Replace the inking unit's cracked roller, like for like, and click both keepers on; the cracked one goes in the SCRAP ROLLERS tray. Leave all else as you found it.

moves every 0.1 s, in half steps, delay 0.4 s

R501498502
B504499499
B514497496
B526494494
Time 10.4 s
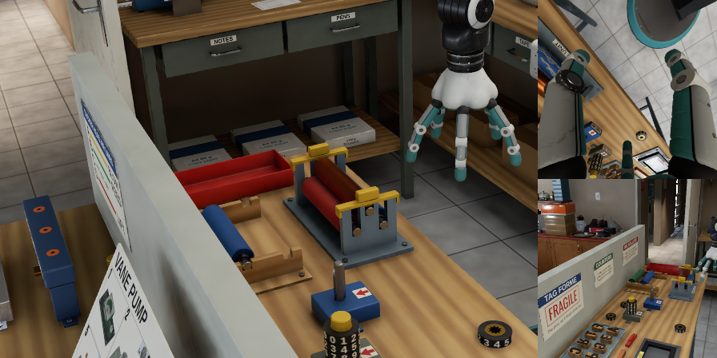C527 R569669594500600500536500407158t500410647i585472647m553573647r447573647l415472647e630540642

B532492492
B529493493
B519496495
R508496504
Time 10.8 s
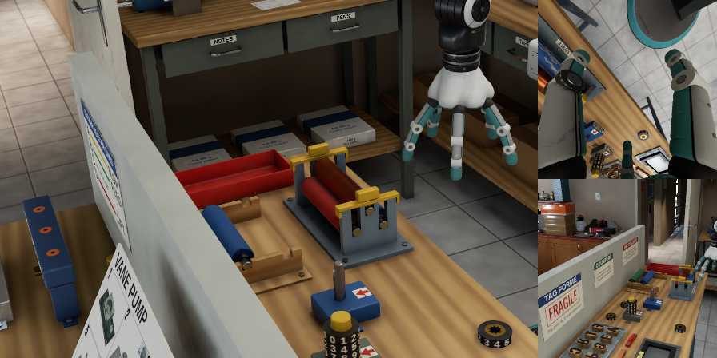C527 R566669594500600500536500407158t500410647i585472647m553573647r447573647l415472647e627540641

hold
hold
hold
hold
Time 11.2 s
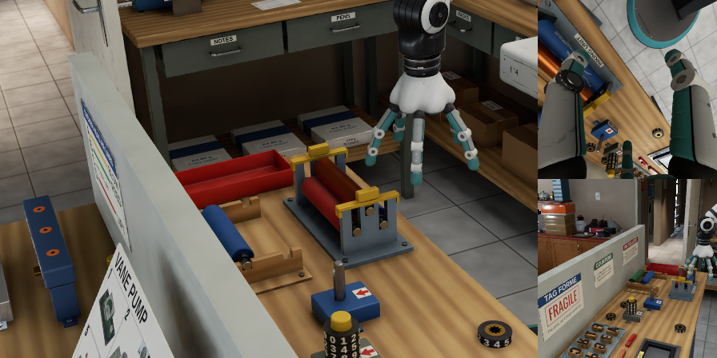C527 R552669594501600500534500406158t500410647i585472647m553573647r447573647l415472647e615540641

hold
hold
hold
R485500520t500501500i499501500m499499500r501499500l501501500
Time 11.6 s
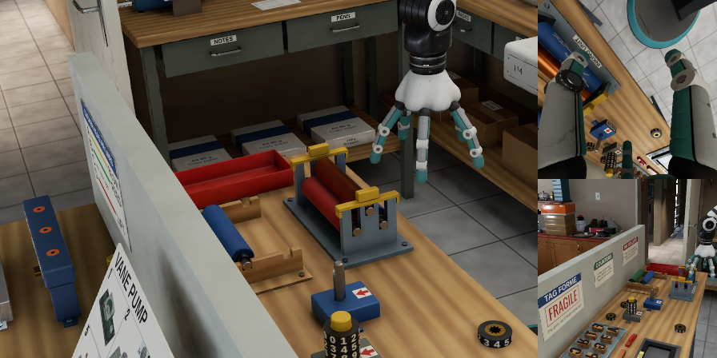C527 R554669595500600500534500406158t500410647i585472647m553573647r447573647l415472647e616540641

R464502539t500505500i495502500m497496500r503496500l505502500
R439502558t500508500i492502500m495493500r505494500l508502500
R425504572t500510500i491503500m494492500r506492500l509503500
R416506584500498500500t500510500i490503500m494492500r506492500l510503500
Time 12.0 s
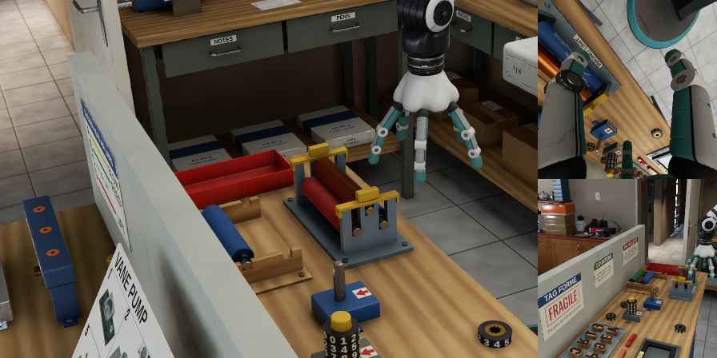C527 R553669595500600500534500406158t500410647i585472647m553573647r447573647l415472647e615540641

R413504587t500508500i490503500m494492500r506491500l510503500
R411504588t500506500i490503500m494491500r506491500l510503500
R411506588t500505500i490503500m494491500r506491500l510503500
R415506583500498503500t500506500i490503500m494491500r506491500l510503500
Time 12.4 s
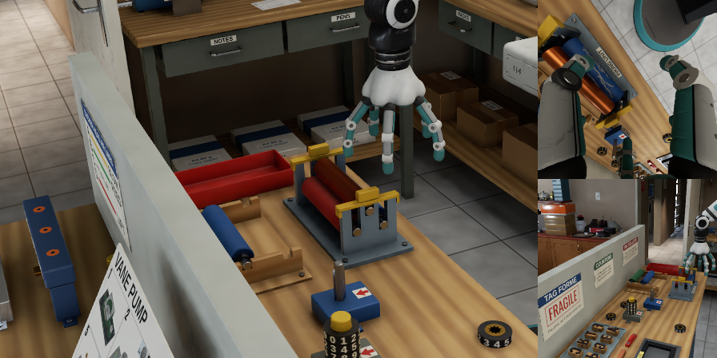C527 R541670606500600500534500406147t500418647i578475647m548566647r452566647l422475647e610541642

R424504575t500507500i490504500m494491500r506491500l510504500
R442502559t500508500i490504500m493491500r507491500l510504500
R461500541t500508500i489504500m493491500r507491500l511504500
R481500521t500508500i489503500m493491500r507491500l511503500
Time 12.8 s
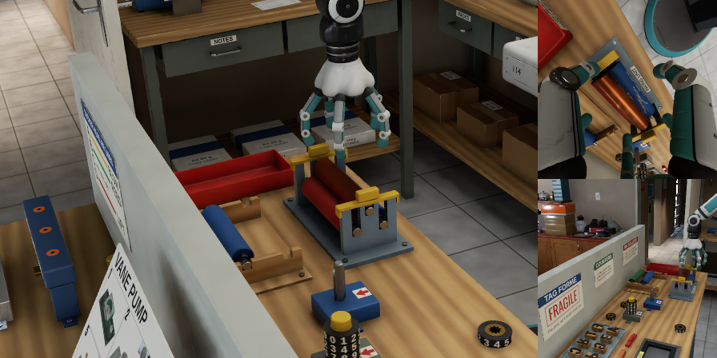C527 R522672624501600500535499406124t500427647i566478647m541556647r459556647l434478647e598545646

Rt500508500i489503500m493491500r507491500l511503500
Rt500508500i489503500m493490500r507490500l511503500
Rt500509500i488504500m493490500r507490500l512504500
Rt500510500i489504500m496494500r504494500l511504500
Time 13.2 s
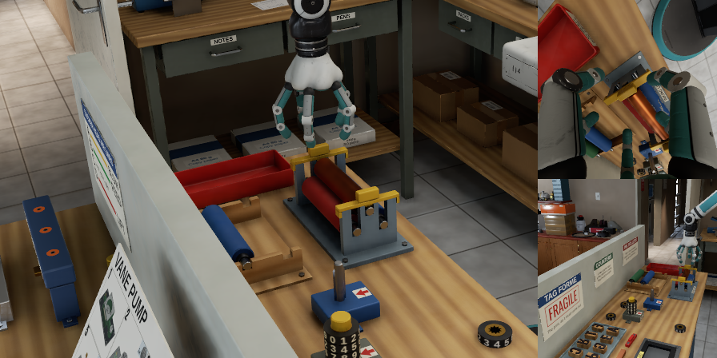C527 R508673638500600499536499407098t500437647i553483647m532544647r468544647l447483647e590550650

Rt500511500i494502500m497495500r503495500l506502500
R502496503t500511500i496501500m497497500r503497500l504501500
Rt500511500
Rt500512496i482506493m488485493r511484493l518506493
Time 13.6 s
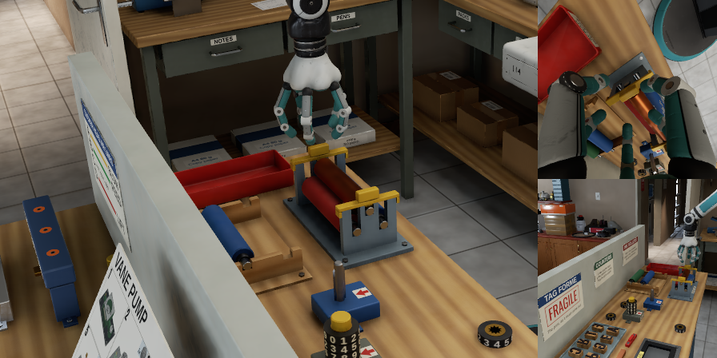C527 R508673638500600500536500407074t500448647i540487647m524533647r476533647l460487647e590550650

Rt500502500i499500500m500499500r500499500l501500500
Rt500502500i500500499m500499500r500499500l500500499
Rt500499502i508497503m505506503r495507503l492497503
R504506502m503504501
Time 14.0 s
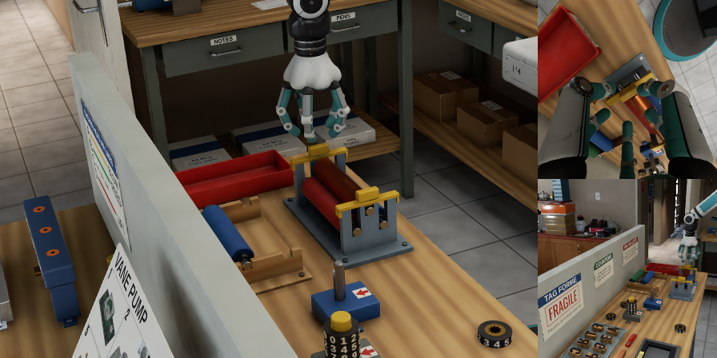C527 R508672638500600500536500407060t500460647i535489647m522530647r478530647l465489647e590550650

R507520502i503499501l497499501
R507530502502502499500
R506534501
R504534502
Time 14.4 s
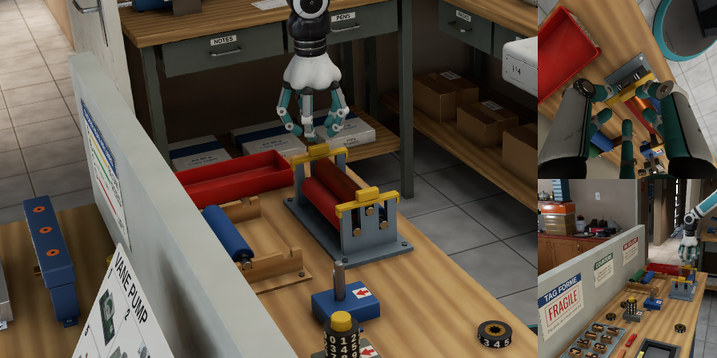C527 R508672638500600500536500407052t500464647i532489646m520527646r480527646l468489646e590550650

R504530502
R502520503
R501508502
hold
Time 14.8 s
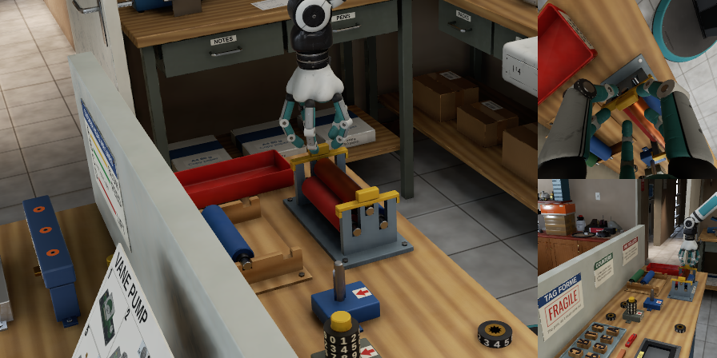C527 R509679638501600500535500406055t500464647i534489647m521529647r479529647l466489647e587552650

hold
Rt500503500i498501500m499499500r502498500l502501500
Rt500506500i495502500m497496500r504495500l505502500
Rt500509500i492503500m495493500r506493500l508503500
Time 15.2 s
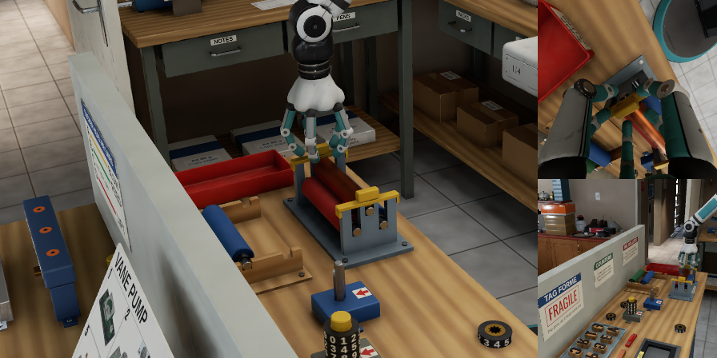C527 R509683638500600500535500406055t500464647i534489647m521529647r479529647l466489647e585553650

Rt500511500i490504500m493491500r506491500l510504500
Rt500511500i489504500m493490500r507490500l511504500
Rt500511500i488504500m493490500r507490500l501500500
Rt500506500i499500499m493490500r504495500l499500499
Rt500506499m496495499r504495499
Rt500502499i495501498m499499499r502498499l505501498
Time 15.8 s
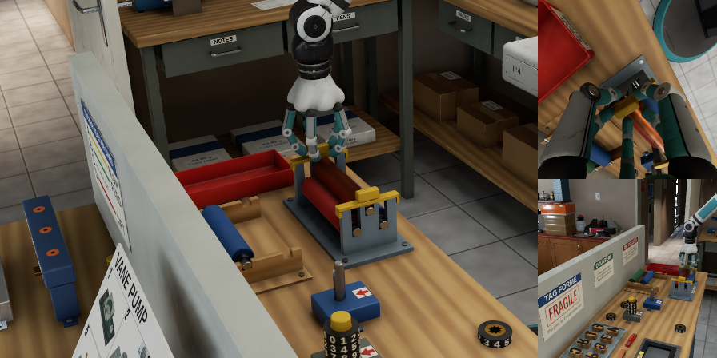C527 R509683638500600500535500406040t500473647i528491647m517524647r484523647l472491647e585553650

Rt500512493i477507490m491487490r511485490l522506491
Rt500526481i457514470m479471471r522470470l541513472
Rt500537465i446517442m473462447r528461445l553516447
Rt500533471i449516449m476465456r524464454l550515453
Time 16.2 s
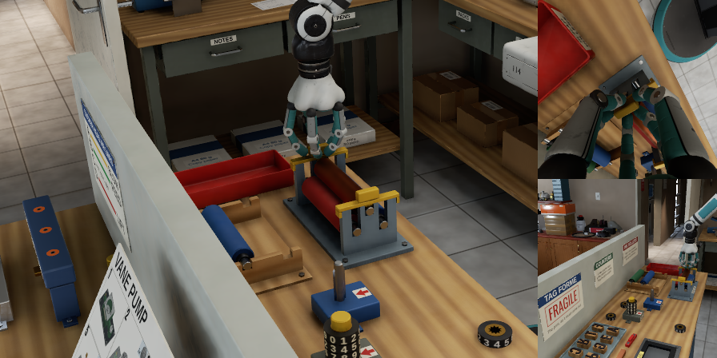C527 R509683638500600500535500406018t500483647i525492648m510514647r489515647l471491647e585553650

Rt500528478i453514459m480469466r520468464l546512462
Ri454513460m480469467r520468465l545512463
Rm481469467l546511463
hold
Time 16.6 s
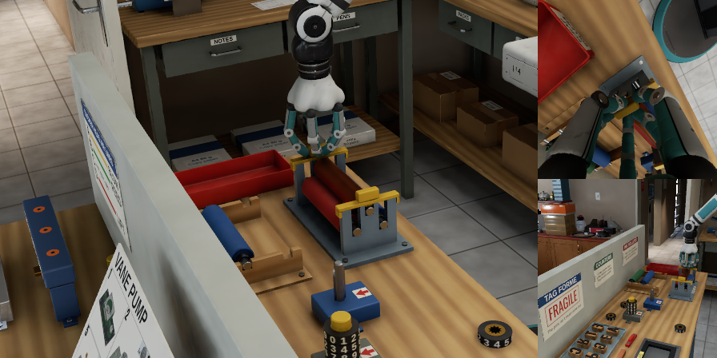C527 R509683638501600501535500406008t500488644i523494647m506511644r494511644l474493646e585553650

hold
R501490502i453513459r519468465
R501482502t500531474i450514452m479466460r521465458l549512455
R501474502498502501500t500534469i448515444m477464453r523462451l552513448
R504474502t500537464i446516436m475462446r525461443l554514440
R503476500r525461444
R500478500t500533470i448514445m478464455r523463453l551514449
R500484500t500529476i451513454m481467464r520466462l548512458
Rt500527479i453512459m482469469r518468467l546512463
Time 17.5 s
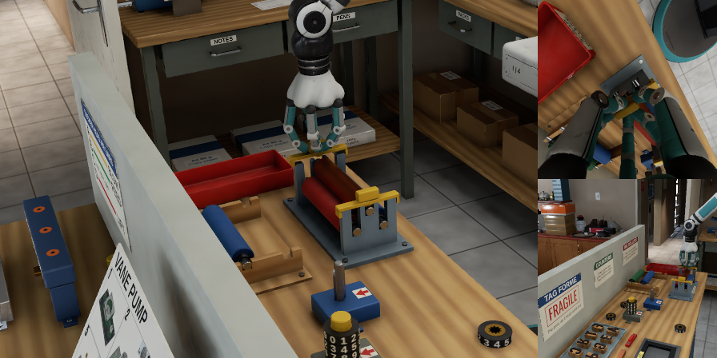C527 R509680638500600500534500406008t500488644i523494647m506511644r494511644l474493646e587552650

Rl546511462
hold
R501498504500502500500
R503498513500512500500
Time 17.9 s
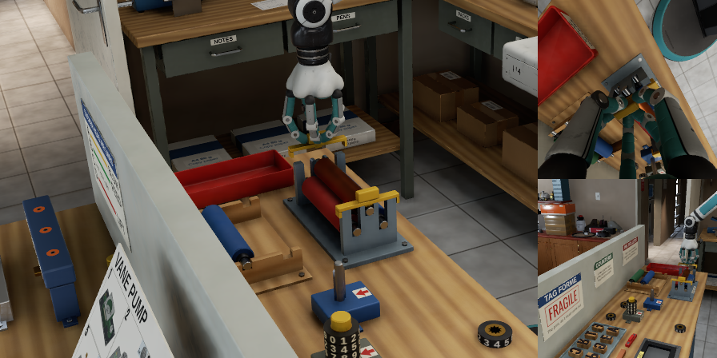C527 R509676638500600500534500406008t500488644i523494647m506511644r494511644l474493646e589551650

R504498528500526500500
R505500542500544500500t500528478i452512458m483469470l546512461
R505500552500556500500
R505500555500562500500t500530476i451513454m482467467r519466464l548512458
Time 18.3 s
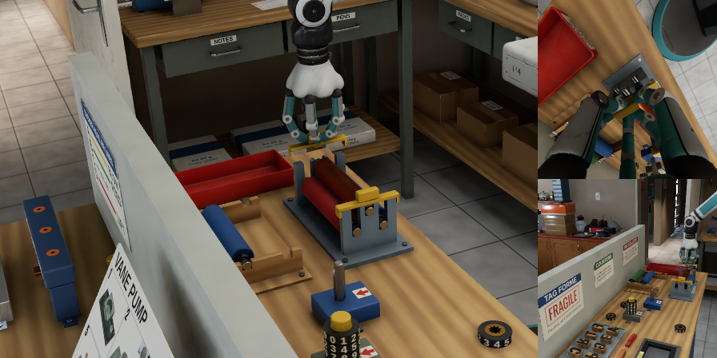C527 R509676639500600500533500405008t500488644i523494647m506511644r494511644l474493646e589551650

R505498557500566500500t500533471i448514446m480465460r521463457l551513450
R504498560501566502500t500536467i446515439m478462453r523461450l553514443
R504500560501566502500t500537464i446515434m477461449r524461446l554514439
R505510557500566500500
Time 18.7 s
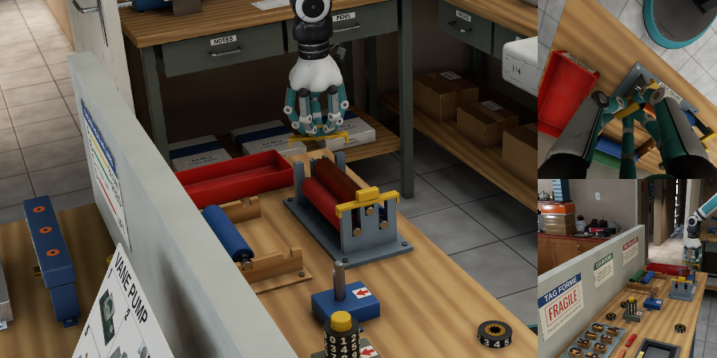C527 R510677648500600500499500400008t500488644i523494647m506511644r494511644l474493646e589550653

R505522555500562500500m477462450r523461447
R505550545500548500500
R505574529500534500500
R504588515500518500500
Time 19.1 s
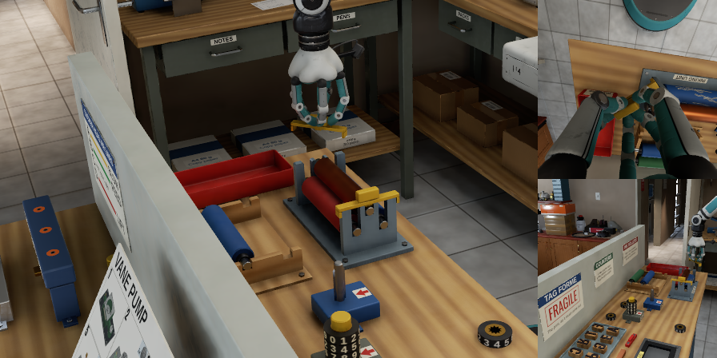C527 R511677660500600500451500413008t500488644i523494647m506511644r494510644l474493646e590549658

R502584506
R503564500m478461451r523461448l554515439
R502544499
R503530500
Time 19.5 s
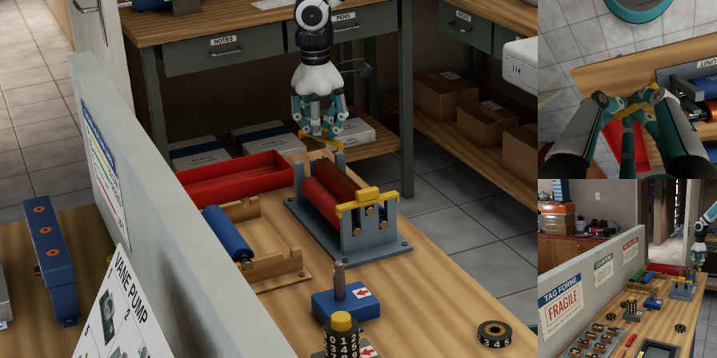C527 R512690668500600500425500434008t500488644i523494647m506511644r494510644l474493646e584554662

R503524500t500534469i447514442m481464460r520463457l552514446
Rt500530475i450512452m484467469r517466466l549513455
R500502500t500528477i452511456m486469473r515468470l547512459
Rt500532473i449513450m484466466r518465463l550513452
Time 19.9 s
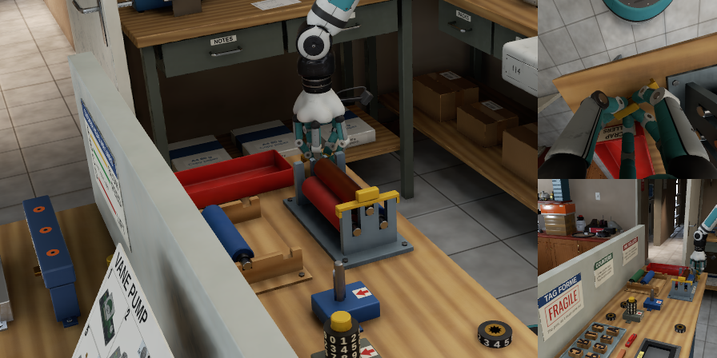C527 R511703668500600500425500434008t500488644i523494647m506511644r494510644l474493646e576561663

Rt500530475i451512453m485468470r516466467l549512455
Rt500525481i457511465m487472476r516473474l543511467
Rt500509495i482504492m495489494r505489493l517504492
R501498502t500499500i500500501m500500501r500500501l500500501
Rm500501500r499500500
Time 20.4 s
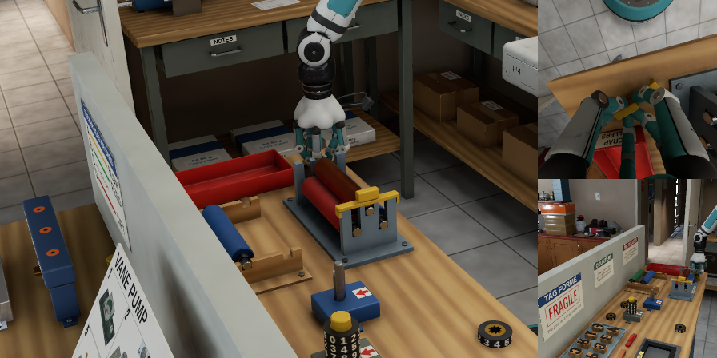C527 R512705668500600500425500434008t500488644i523494647m506511644r494511644l474493646e574562663

Rt500500499i500500499m500500499r500500499l500500499
Rt500500499i500500499m500500499r500500499l500500499
Rt500498499i502499499m502501499r499501499l498499499
Rt500491500i505498499m507507500r494507500l495498499
Rt500484501i509496499m511513501r489513500l490496499
Rt500484502i513494499m512514502r488514501l488495500
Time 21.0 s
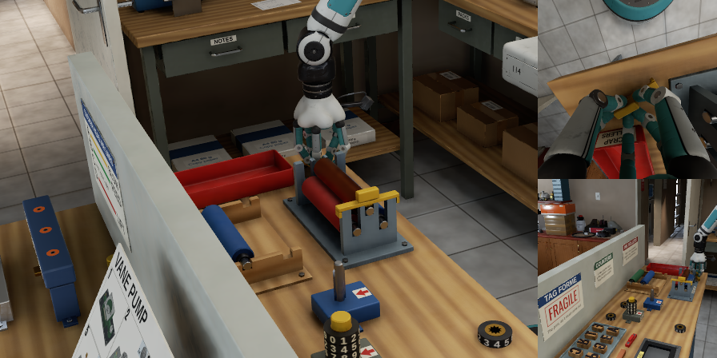C527 R512705668500600500425500434013t500485645i525493647m507513645r493513645l472492647e574562663

Rt500487501i511495500m509511501r490512501
Rt500493501i505498501m505506501
Ri500500501r498503501
R502494499i497501501r499501501
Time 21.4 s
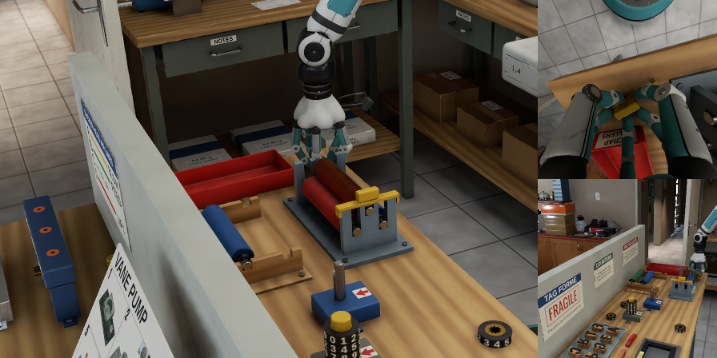C527 R511705669500600500425500434034t500474645i530491646m514521645r486520645l466490646e574562663

R502474499l501500500
R501450502i497501500l502500500
R502426503
R503414500l503501500
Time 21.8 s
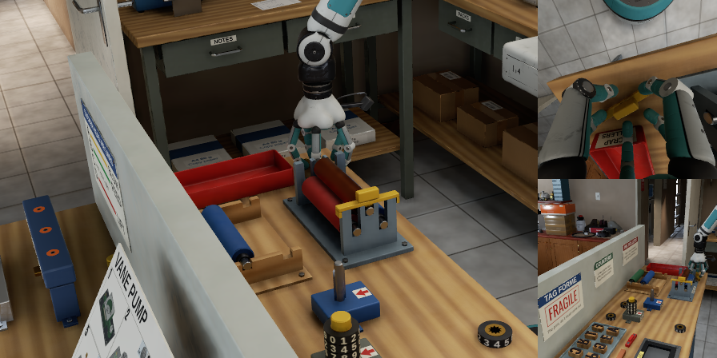C527 R512705669500600500425500434055t500464646i537488647m521528646r479529646l459487646e574562663

R503408495500498500500l503501500
R504410486500494500500l503501500
R511422459499480498500l503501500
R517440425499466498500l503501500
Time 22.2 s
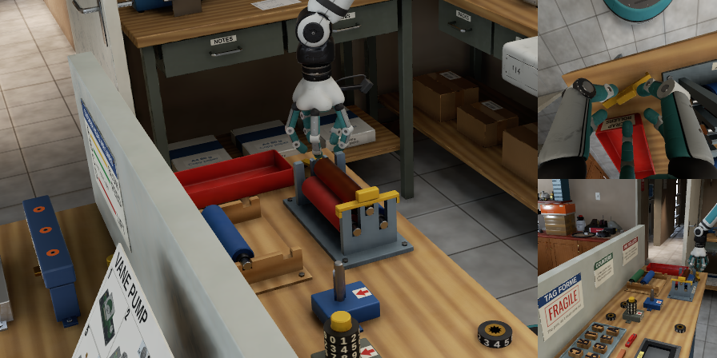C527 R512693669500600500425500434055t500464647i534489647m521529646r479529647l460487646e580557663

R522468396500456500500
R527488382500450500500
R529498378500446500500
R529500378500446500500
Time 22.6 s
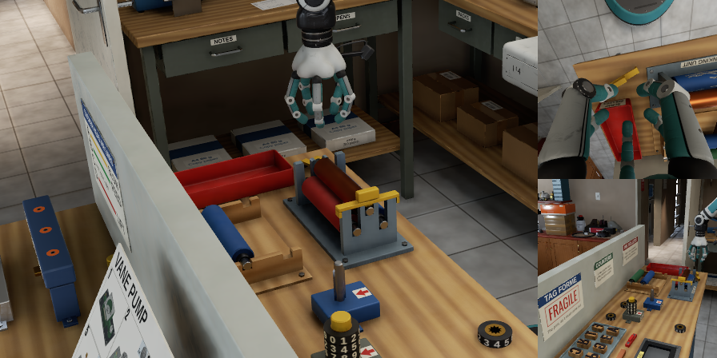C527 R513676662500600499432499426055t500464647i534489647m521529646r479529647l464488646e591549660

R529500378500446500500
R526498378497446500500
R526498378497446500500
R527498379497448500500
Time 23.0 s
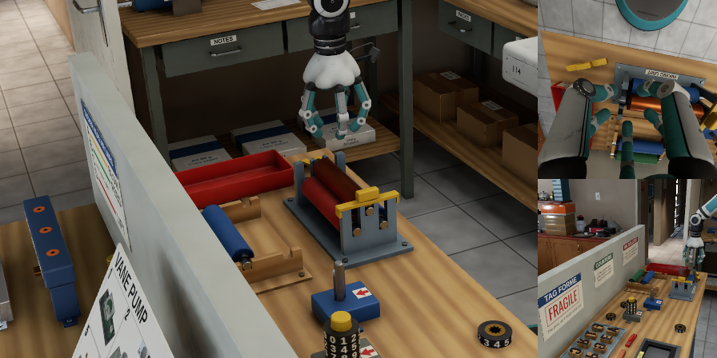C527 R518673637500600500464500407055t500464647i534489647m521529646r479529647l466489646e596546651

R526498385500450500500
R525504396500454500500
R517522428497468500500
R507538464497482500500
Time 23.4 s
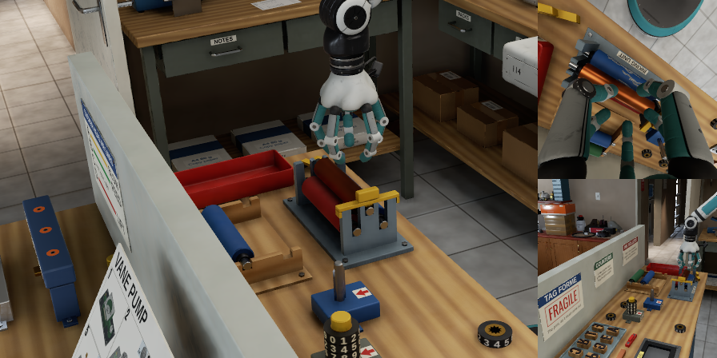C527 R523673609500600500504500400055t500464647i534489647m521529646r479529647l466489646e597547642

R503544490
R500538500
R502520503
R502506503
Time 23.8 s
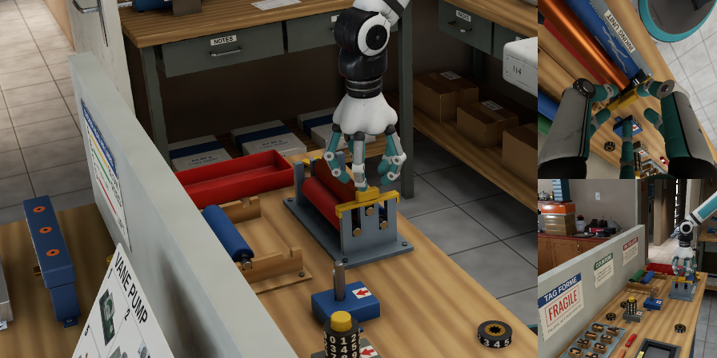C527 R527676590500600500533501406055t500464647i534489647m521529646r479529647l466489646e596550632

hold
hold
hold
hold
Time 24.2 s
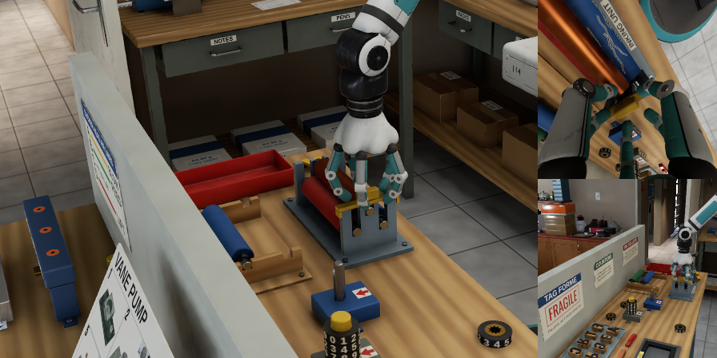C527 R527683589500600500534500406055t500464647i534489647m521529646r479529647l466489646e593553629

R501498504
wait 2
R500498503
hold
Rt500502500i498501500m499499500r501498500l501500500
Rt500505500i494502500m497496500r503495500l504501500
Rt500508500i491503500m495494500r505493500l507502500
Rt500510500i489503500m494492500r507491500l510503500
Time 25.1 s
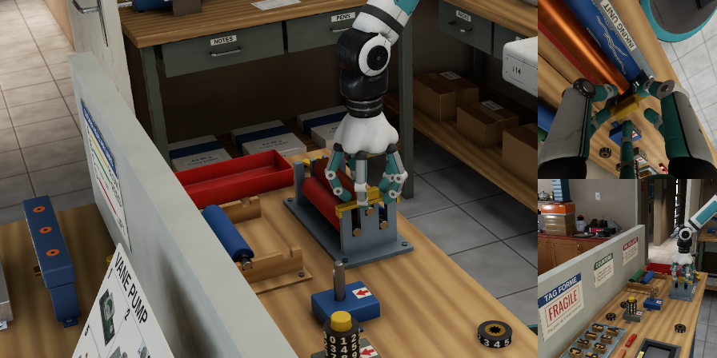C527 R527683589500600500534500406055t500464647i534489647m521529646r479529647l466489646e593553630

Rt500511500i489504500m493491500r507491500l511504500
Rt500512500i488504499m493490500r507490499l511504500
Rt500511500i499500499m493490500r507491500l499500500
R501500502t500508495i481506490m492489492r509488492l517505491
Rt500520484i462512471m482475475r519474475l537512473
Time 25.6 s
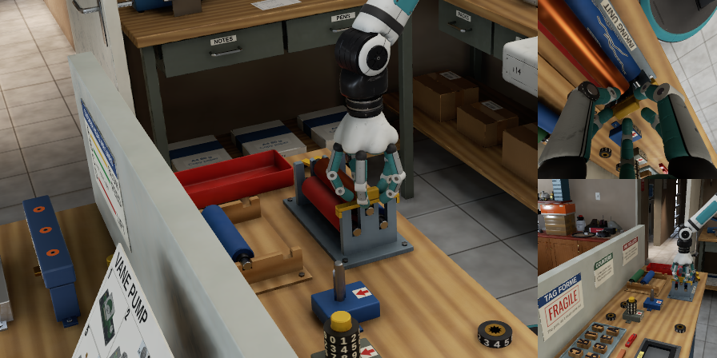C527 R527683589500600500534500406041t500472647i527491647m517524646r483523647l471490646e592553630

Rt500530470i449516447m475466452r525465450l550516450
Rt500531469i447517439m477465451r524464448l552517442
Rt500529472i448516441m478466454r523465451l552515443
hold
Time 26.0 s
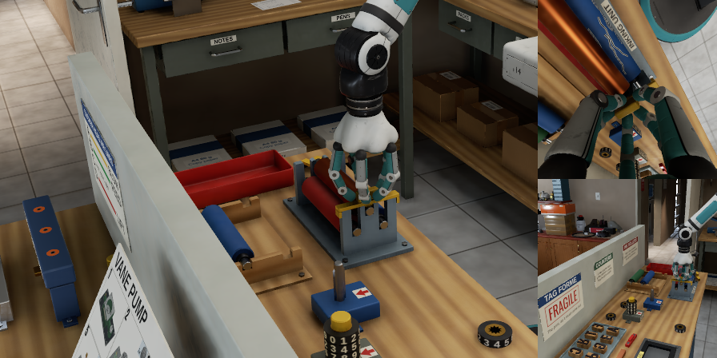C527 R527683589500600500534500406016t500485646i525492648m510513646r491513647l473491647e593553630

Rr522465452l552514445
Rt500528473m479466455l552515444
hold
hold
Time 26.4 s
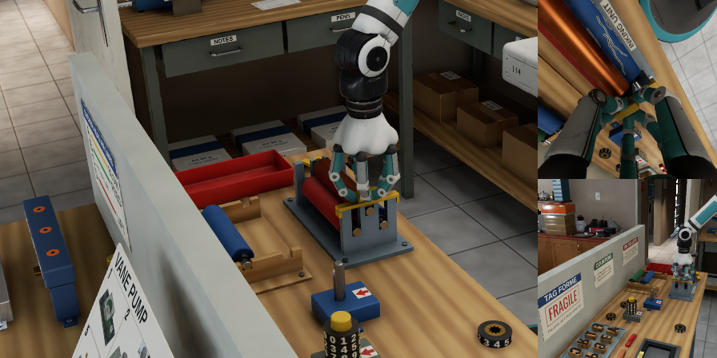C527 R527684589500600500534500406009t500488641i523494646m506511642r494511643l475493646e592553630

R500492503
hold
R500490503
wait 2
R500482503
R500476503t500528474i448516440m480465456r521464453l552514443
R502476503t500529473i448516443m478466453r523465451l551515446
R501480502
R502478503
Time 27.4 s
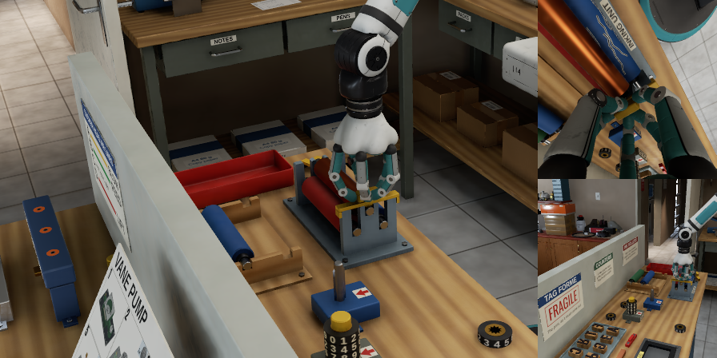C527 R527684589500600500534500406009t500488641i523493646m506511642r494511643l475493646e592553630

R502474503
R502482503
hold
hold
